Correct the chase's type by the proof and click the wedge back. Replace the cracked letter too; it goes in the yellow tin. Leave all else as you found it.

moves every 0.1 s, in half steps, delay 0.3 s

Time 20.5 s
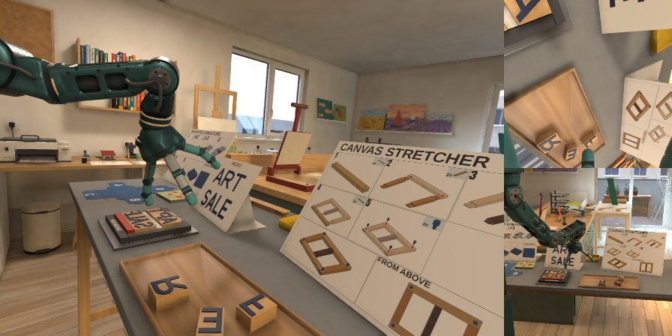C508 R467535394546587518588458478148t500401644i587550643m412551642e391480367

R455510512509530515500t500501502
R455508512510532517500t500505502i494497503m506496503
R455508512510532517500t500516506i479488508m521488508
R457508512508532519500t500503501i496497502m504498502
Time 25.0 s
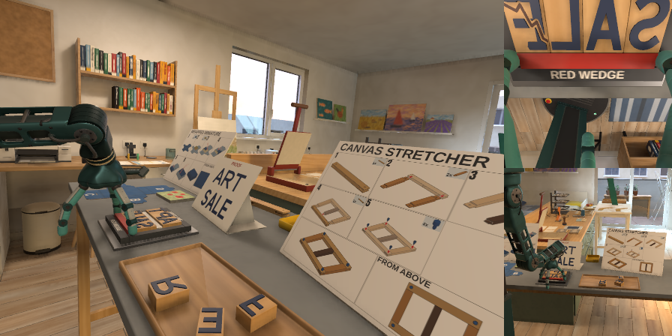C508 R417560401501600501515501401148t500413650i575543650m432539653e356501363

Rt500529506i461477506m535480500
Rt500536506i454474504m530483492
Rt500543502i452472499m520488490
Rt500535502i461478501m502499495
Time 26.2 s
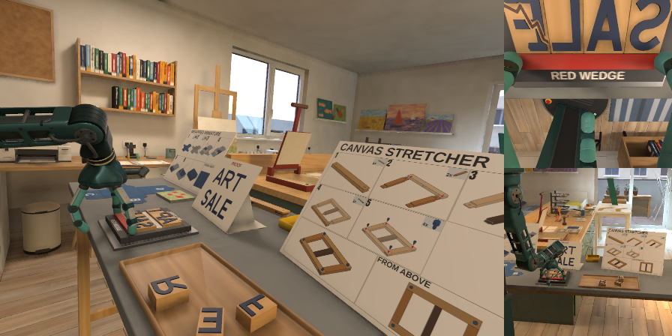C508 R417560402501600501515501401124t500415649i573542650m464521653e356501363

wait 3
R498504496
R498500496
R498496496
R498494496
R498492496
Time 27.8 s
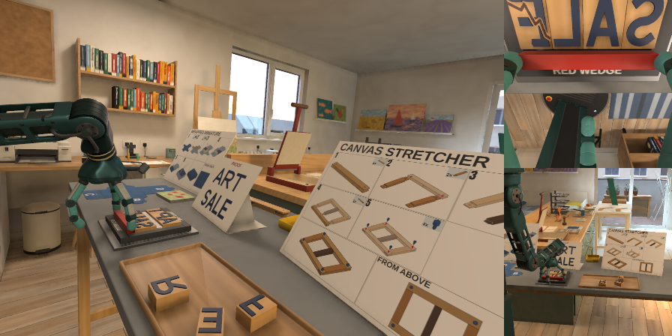C508 R416557401500600500515500401127t500415650i573542650m460523653e356501363

R498480500500498498500
R495468507
R489466515
R473474539
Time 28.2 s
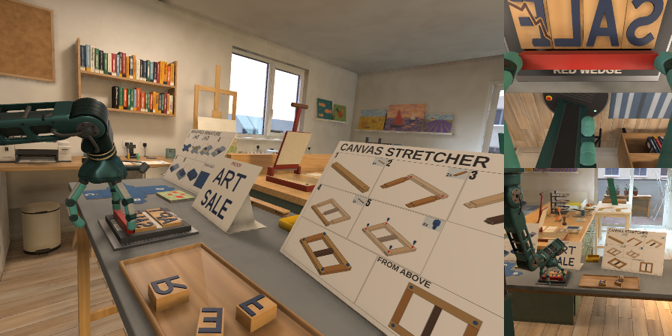C508 R416557401499600500515500401127t500415650i573542649m460523653e356501363

R457488560t500508503i489494504
R449496573
R449500575
R449500575
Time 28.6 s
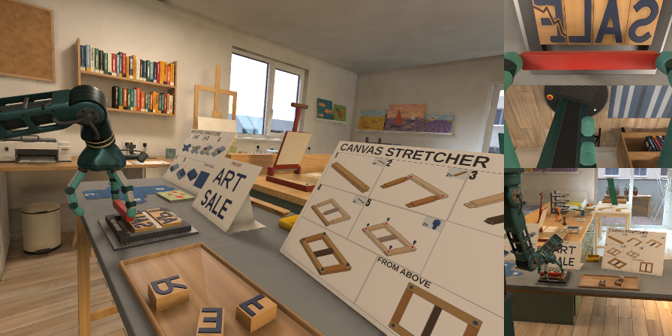C508 R414551405500600500515500401127t500416650i574543649m460523653e355502364

R449500575
R449500575
R449502573
R454512567
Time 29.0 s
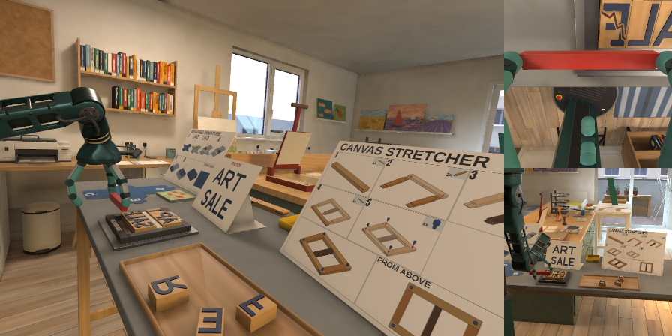C508 R403550420500600499516499401128t500415650i574543649m460523653e351502368

R461524554
R477540532
R493552511
R500546500
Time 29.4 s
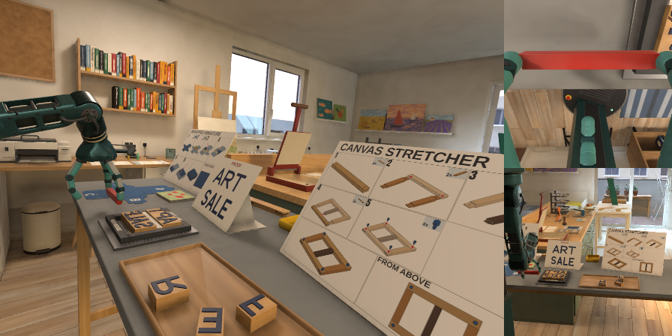C508 R393551435500600499516499401128t500415650i574543649m460523653e349502372

R502532498
R500516498
hold
hold
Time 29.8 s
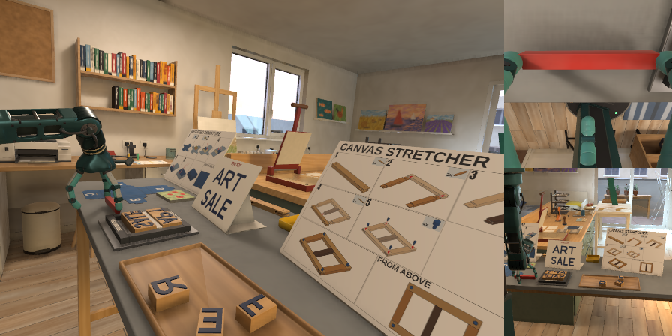C508 R390560439500600499515499401128t500415650i574543649m460523653e348502373

R500504500
hold
hold
Rt500501501i505503497
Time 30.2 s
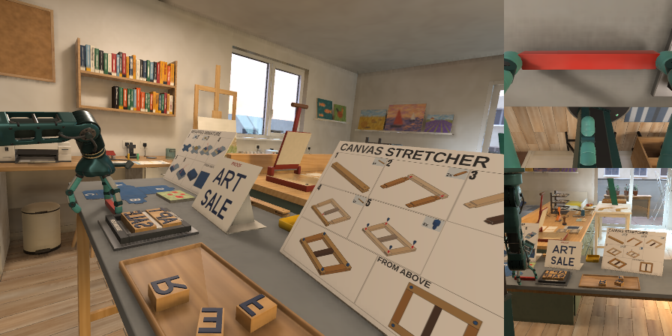C508 R390562439500600500515500401128t500415650i574543649m460523653e348502373

Rt500493497i506503497
Rt500492496i506503497
Rt500492496i506503497
Rt500498500i502501500
Rt500504503i498499502
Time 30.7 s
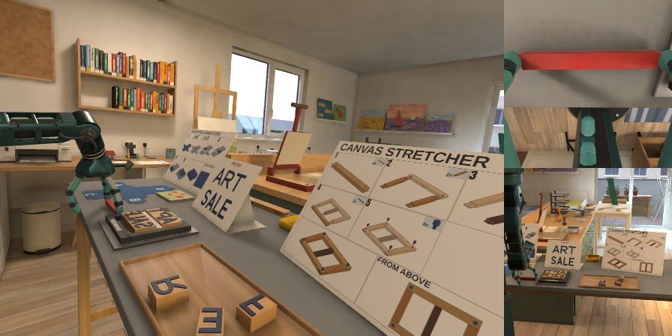C508 R390563439500600500515500401131t500414650i578545647m460523653e348502373

Rt500504503i498499502
Rt500502501i498499502
Rt500499500i499499502
hold
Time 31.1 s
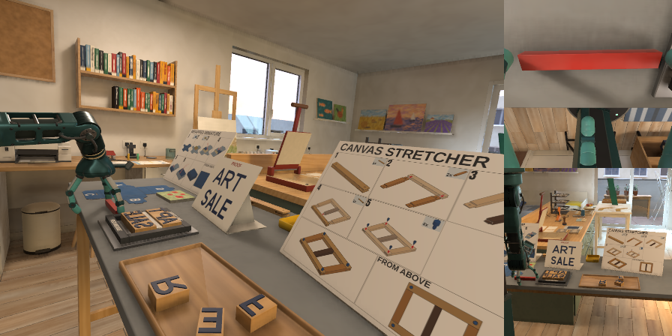C508 R390563439500600500516500401138t500408648i581547646m460523653e348502373

Ri500500501
Rt500499500i502501499
R500496500t500499500i503502499
R500484500t500498500
R500470500t500498499
R500466500t500497499
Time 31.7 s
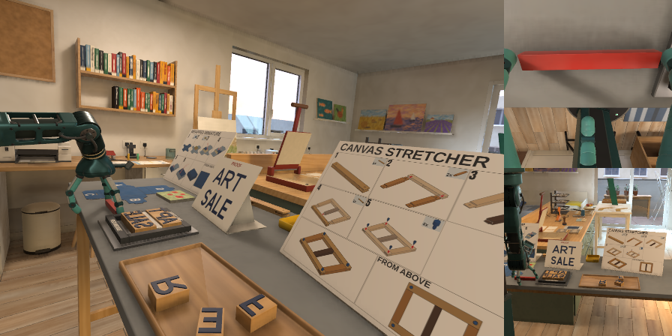C508 R390563439500600500516500401137t500409649i580546648m460523653e348502373

R500468500t500497498
R500480500
Rt500498499
Rt500499500
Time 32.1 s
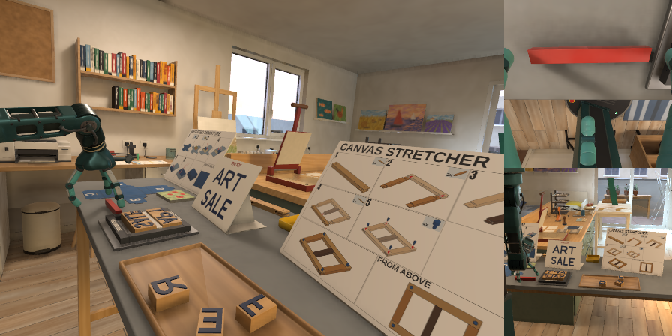C508 R390557439500600500516500401141t500406648i583548648m460523653e348502373

hold
R500496500t500516506i490494505m503499500
R500478500t500522506i485491505m504497500
R504460498t500522504i483490504
R523456492t500515501m504498500
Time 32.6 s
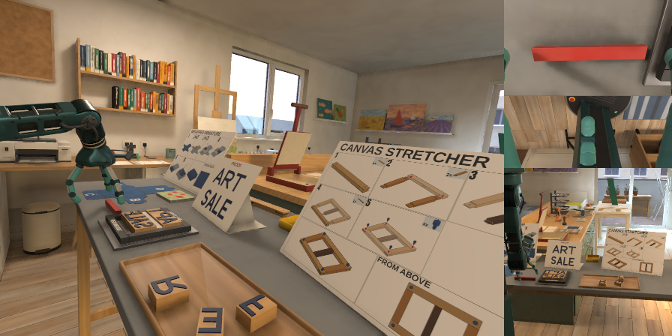C508 R390555439500600500516500401142t500404647i582548648m460523653e348502373

R547464484t500510500i492495500
R574484475502500498500t500508500i491495500
R595504467t500509500i490494500
R603514464502500498500t500511500i490494500
